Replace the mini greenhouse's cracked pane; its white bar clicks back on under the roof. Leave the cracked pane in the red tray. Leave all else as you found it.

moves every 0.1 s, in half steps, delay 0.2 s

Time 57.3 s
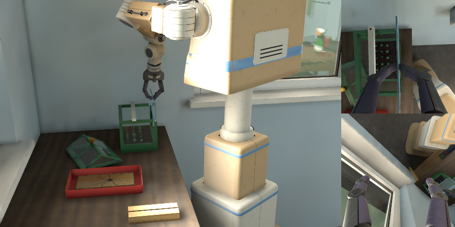C520 R585565701500600500434500425126t500426646i500574647e636481683 L479630667493595529599503514000t500507645i500494646e466531605

L499518496
L499542496
L500560498e510556503
L500564498e512566500
L499564496
L499558496
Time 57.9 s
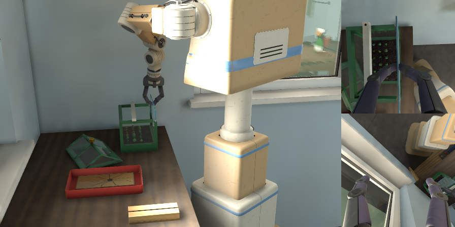C520 R585565701500600500434500425126t500426646i500574647e636481683 L479638667493595529599503515000t500507645i500494646e467538605

L500540498
L500522498
L499508496
hold
L499498496
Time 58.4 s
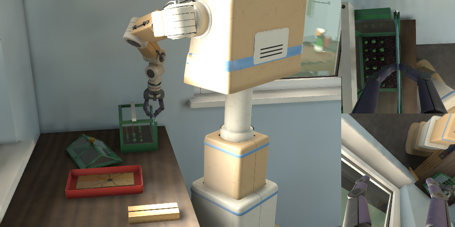C520 R585565701500600500434500425126t500426646i500574647e636481683 L479652667493595529599503515000t500507645i500494646e471550605

hold
Lt500485493i500523487
Lt500495498i500508497
L499492496t500501500i500499500
L499472496t500503500i500497500
L497454496t500504499i500495499
L483450496t500517499i500482499
L462458491500502498500t500518500i500482500e470476488
